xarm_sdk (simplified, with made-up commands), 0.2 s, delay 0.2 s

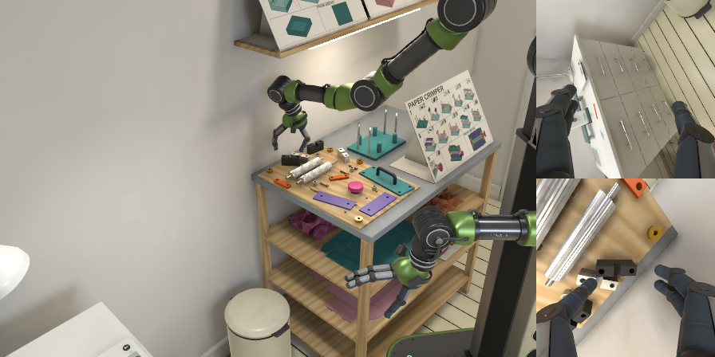R 503 -619 86, 21 -7 -98, 97 -11 22, 79, tips 0 -49 145, 12 47 147, -12 48 147. L 417 191 97, 76 -7 -65, -64 6 -76, 126, tips 0 75 145, 12 -74 147, -12 -74 147. Base. Camera 703 1064 996, -6 -85 -52, -99 10 -6
right.set_servo_cartesian([503.2, -619.3, 86.3, 167.4, 2.7, 83.0])
right.set_gripper_position(532)
right.move_thumb(0.0, -48.6, 145.3)
right.move_index(11.5, 47.4, 146.9)
right.move_middle(-11.5, 47.5, 146.9)
left.set_servo_cartesian([416.7, 190.9, 97.0, -130.2, 0.1, -95.0])
left.set_gripper_position(850)
left.move_thumb(0.0, 75.2, 145.4)
left.move_index(11.5, -74.0, 146.6)
left.move_middle(-11.5, -74.0, 146.6)
base.move(0.0, 0.0, 0.0)

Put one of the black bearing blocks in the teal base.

right.set_servo_cartesian([496.0, -619.1, 73.0, 167.6, 1.2, 74.3])
right.set_gripper_position(535)
right.move_thumb(0.0, -48.9, 145.3)
right.move_index(11.5, 47.8, 146.9)
right.move_middle(-11.5, 47.9, 146.9)
left.set_servo_cartesian([416.8, 191.0, 96.9, -130.2, 0.0, -95.0])
left.move_index(11.5, -74.1, 146.5)
left.move_middle(-11.5, -74.1, 146.5)
base.move(-0.1, 0.0, 0.0)
